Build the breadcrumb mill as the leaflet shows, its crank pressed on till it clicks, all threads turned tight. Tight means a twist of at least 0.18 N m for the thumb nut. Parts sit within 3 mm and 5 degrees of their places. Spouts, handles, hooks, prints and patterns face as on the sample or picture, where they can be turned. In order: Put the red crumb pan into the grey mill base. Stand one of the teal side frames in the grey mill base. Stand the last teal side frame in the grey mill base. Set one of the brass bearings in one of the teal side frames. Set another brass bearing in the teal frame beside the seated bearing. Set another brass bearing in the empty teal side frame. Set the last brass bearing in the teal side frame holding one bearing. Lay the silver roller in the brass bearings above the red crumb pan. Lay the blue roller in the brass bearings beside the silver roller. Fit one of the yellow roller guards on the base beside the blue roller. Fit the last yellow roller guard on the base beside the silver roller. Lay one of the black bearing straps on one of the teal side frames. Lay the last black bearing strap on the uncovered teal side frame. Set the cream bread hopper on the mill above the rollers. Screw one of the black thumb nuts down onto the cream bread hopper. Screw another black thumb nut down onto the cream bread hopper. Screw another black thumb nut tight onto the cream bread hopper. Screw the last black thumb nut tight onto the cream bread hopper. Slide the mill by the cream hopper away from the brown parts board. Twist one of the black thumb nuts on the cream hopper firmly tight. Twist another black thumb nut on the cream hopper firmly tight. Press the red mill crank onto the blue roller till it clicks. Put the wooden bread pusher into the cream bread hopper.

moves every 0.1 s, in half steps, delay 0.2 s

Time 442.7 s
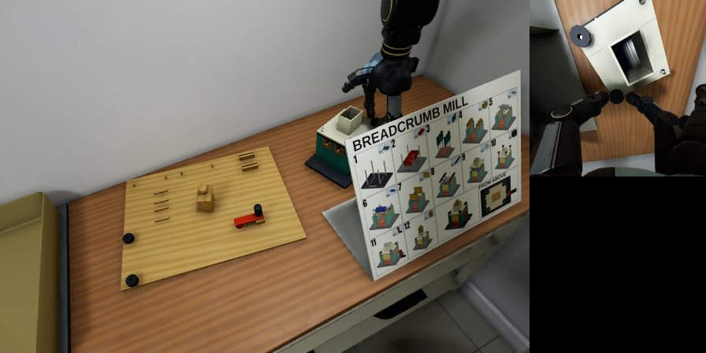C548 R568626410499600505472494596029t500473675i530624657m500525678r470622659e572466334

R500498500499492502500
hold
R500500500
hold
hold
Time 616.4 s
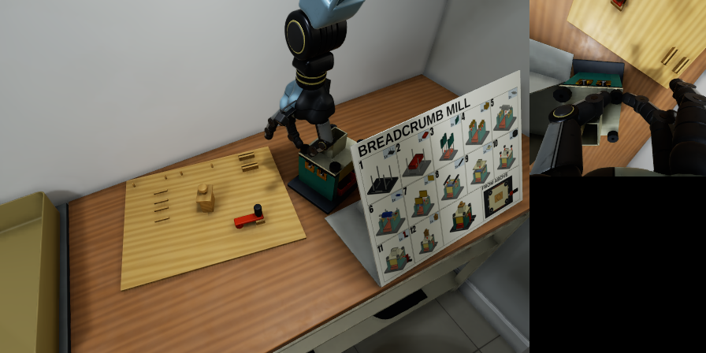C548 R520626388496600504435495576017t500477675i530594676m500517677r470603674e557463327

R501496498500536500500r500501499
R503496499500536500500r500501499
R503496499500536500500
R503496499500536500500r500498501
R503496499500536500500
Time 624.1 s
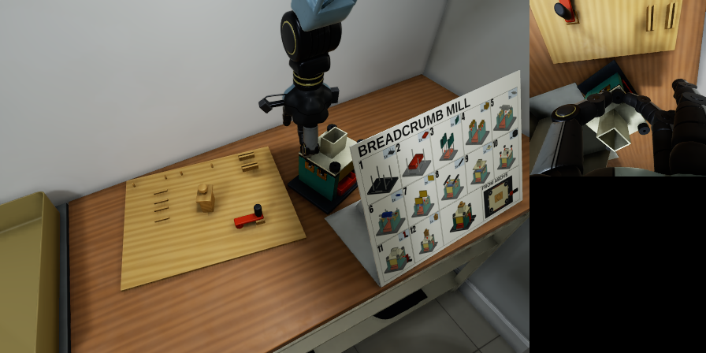C548 R520626388500600505490495599017t500479675i530599675m500520677r470604673e546463321

hold
hold
R500500500500506500500
R500500500500510500500
R500500500500512500500
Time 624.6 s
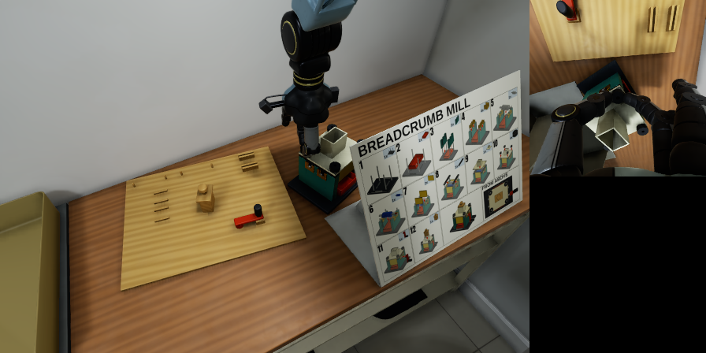C548 R520626388500600505486495599017t500479675i530599675m500519677r470604673e546463321

R500500500500512500500
R500500500500510500500
hold
hold
Rt500521491m500468484r500501499
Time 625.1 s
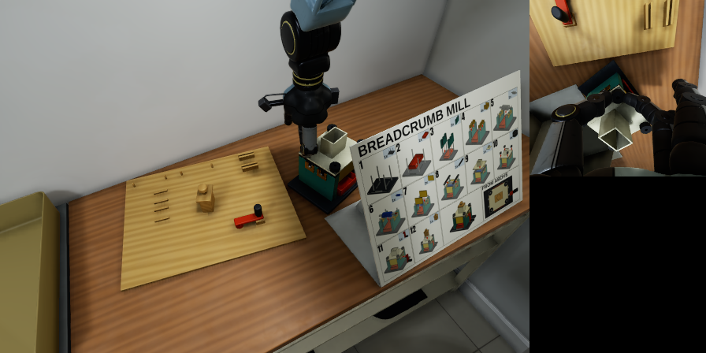C548 R520626388500600505495495600017t500479675i530599675m500519677r470604673e545463320

Rt500507497m500488496r500501500
Rt500499500m500500501
Rm500501500
Rr500499501
Rt500499500m500500499
Rt500497500m500502500
Rt500492500i500509495m500506500r500506496
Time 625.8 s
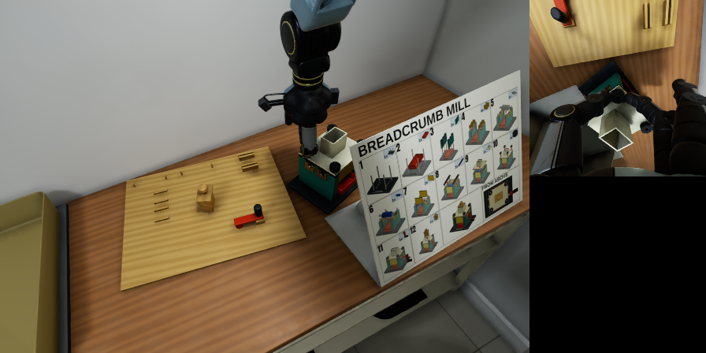C548 R520626388500600505495495600022t500477675i530599675m500522678r470605672e545463320

Rt500487500i500514491m500512500r500511492
Rt500487500i500519488m500513500
Rt500487500i500517488m500512500r500513489
Ri500513490r500510492
Rr500509493
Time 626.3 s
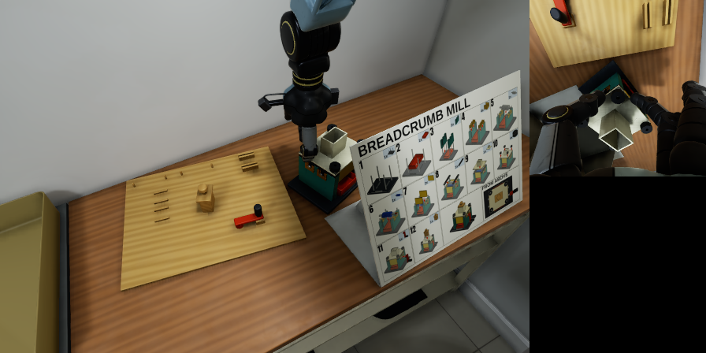C548 R520626388500600505496495600046t500465675i530614666m500534678r470614666e545463320

Ri500504496r500505496
Rr500502498
hold
Rr500502498
Rr500504496
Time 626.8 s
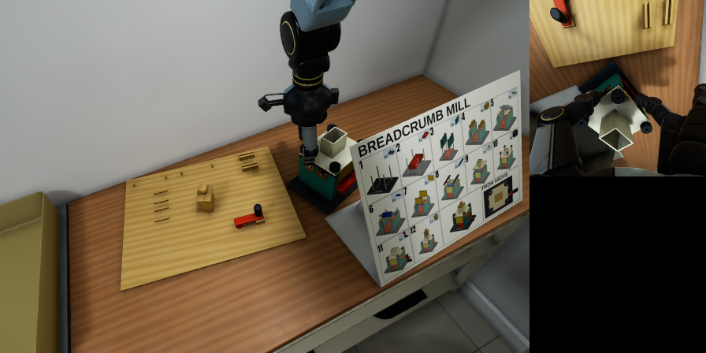C548 R520626388500600505496495600057t500458675i530624658m500539678r470622659e545463320

R500498500
R500488500
R502476501500498500500
R504456500500494500500
R511442500500488500500
R521446503500476500500
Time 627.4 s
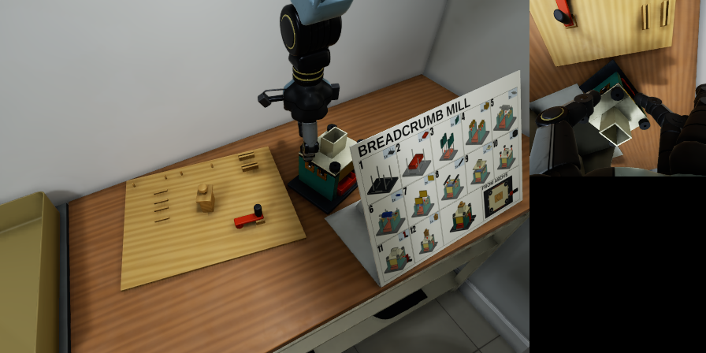C548 R520622388500600505495495600058t500458675i530624657m500539678r470622660e545462319

R533460504500462500500
R543474506498450499500
R548484506498444499500
R543494506500446500500
R537498505500454500500
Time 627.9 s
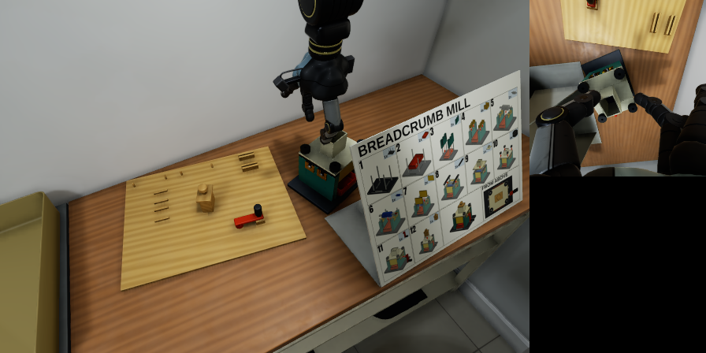C548 R528611389498600505462495592058t500458675i530624657m500539678r470622660e557455315

R529498504498466499500
R521498503500476500500
R513500501500484500500
R506500501500492500500
R504500502500496500500
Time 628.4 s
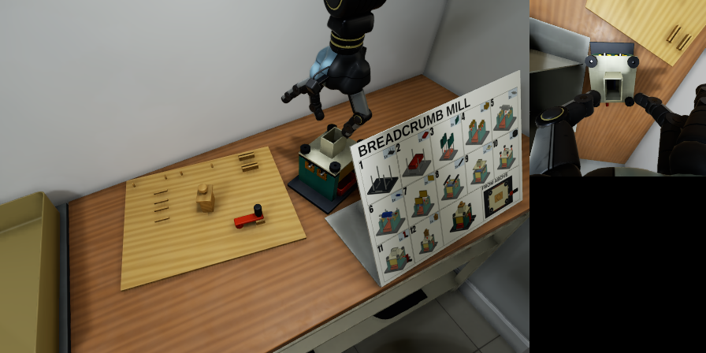C548 R536610390497600504433495574058t500458675i530624657m500539678r470622660e568453317

hold
hold
hold
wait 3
R500508500
R500516500500502500500
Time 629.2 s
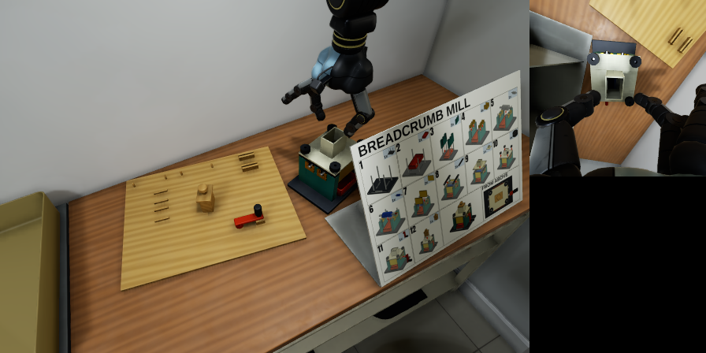C548 R537610390497600504431495572058t500458675i530624657m500539678r470622660e569453318

R499528497497502501500
R499536497
R499538497500502500500
R499530497
R499520497
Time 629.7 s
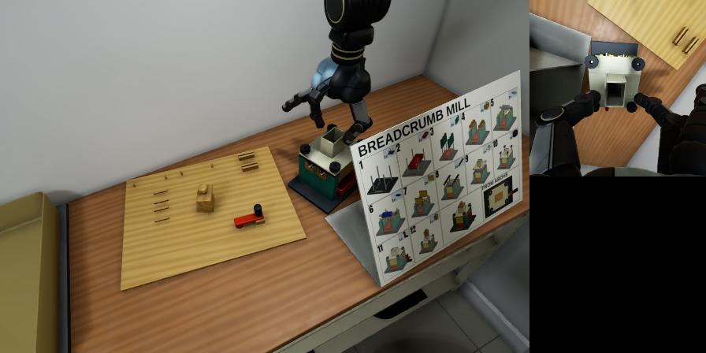C548 R537618389496600503432495573058t500458675i530624657m500539678r470622660e567457323

R500512500
hold
hold
hold
R503500499t500502500m500497500r500503497
Rt500504500m500495500
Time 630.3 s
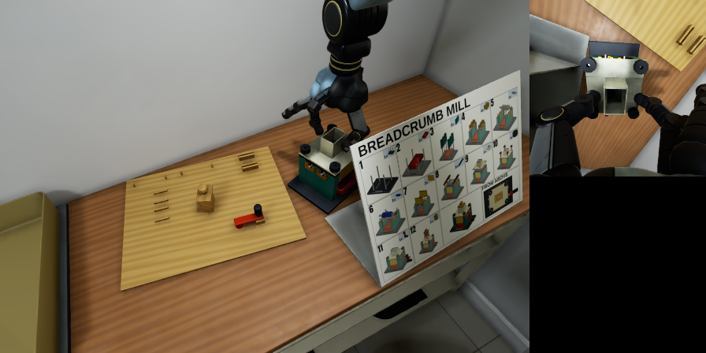C548 R536621389496600503432495573058t500458675i530624657m500539678r470622660e566458324

R500500500
Rt500504500m500495500
Rt500504500m500495500
Rt500504500
Rt500504500m500496500
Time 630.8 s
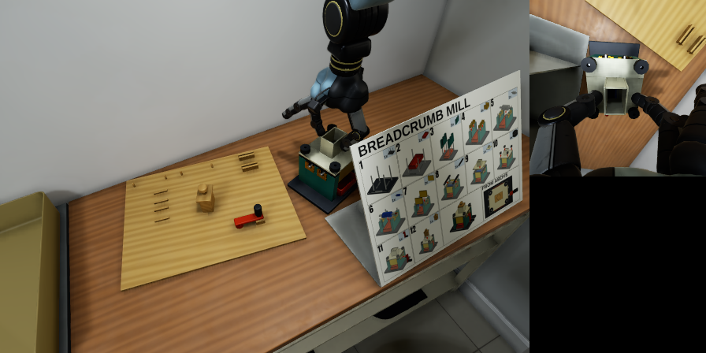C548 R537621389496600503432495573049t500462675i530624657m500534678r470621660e566458324

Rt500504500m500496500
Rt500504500m500496500
Rt500499500m500496500
Rm500496500
Rt500498500m500496500
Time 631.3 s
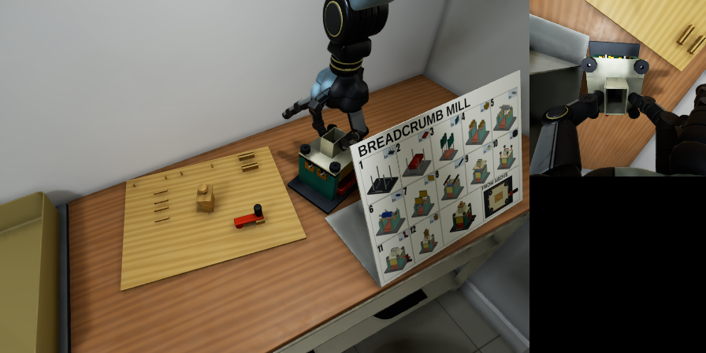C548 R537621389496600503432495573038t500466675i530624657m500528678r470621660e566458324

Rm500496500
Rm500496500
Rt500504499i500499501m500494498r500503497
Rt500514497i500495504m500480493r500500499
Rt500522494i500493506m500469486r500496503
Rt500523493i500492506m500466484r500494505
Rt500524492i500492506m500465483r500494504
Ri500492506r500496503
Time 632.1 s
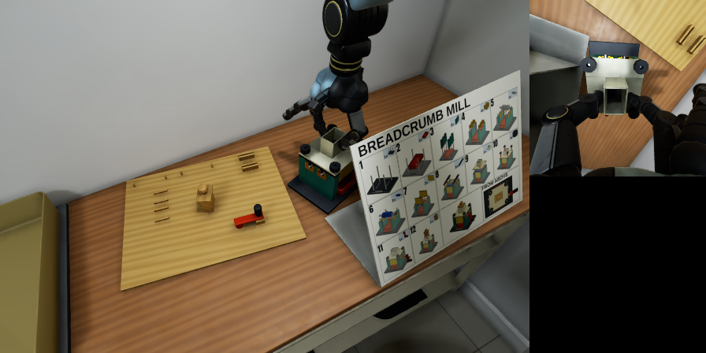C548 R537621389496600503432495573032t500467675i530621660m500522678r470617664e566458324

Ri500492505r500496502
Ri500492505r500495503
Ri500492505
R503498503i500492505r500494504
R508498508i500492504r500494503
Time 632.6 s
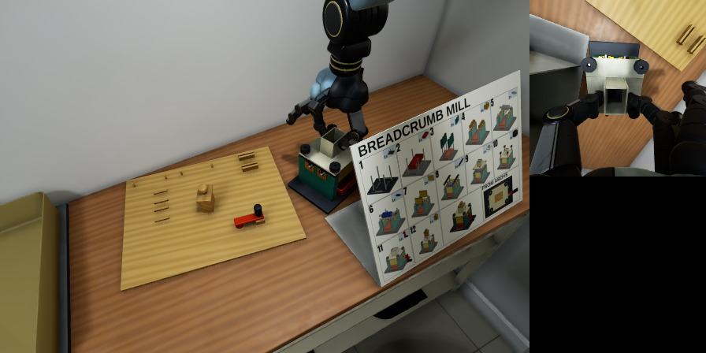C548 R537621389496600503432495573032t500467675i530609668m500522677r470608670e566458324

R511498514i500492504
R515498520i500493504
R516498523r500496502
R515498520r500495502
R515498520500502500500
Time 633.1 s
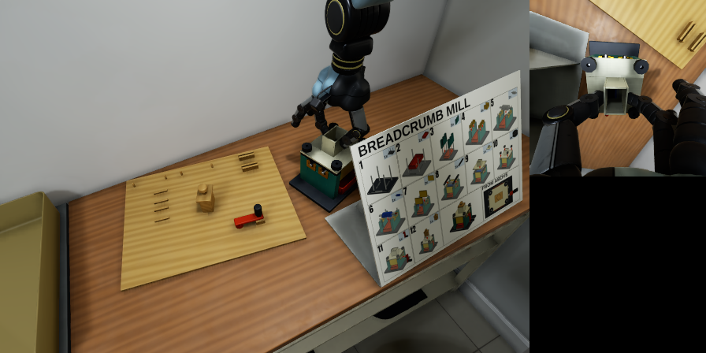C548 R538621391496600503432495573032t500467675i530598675m500522677r470601674e567459325

R515498520
R516498522500500500500m500465484r500498501
R515498520
R515498520
R515498520
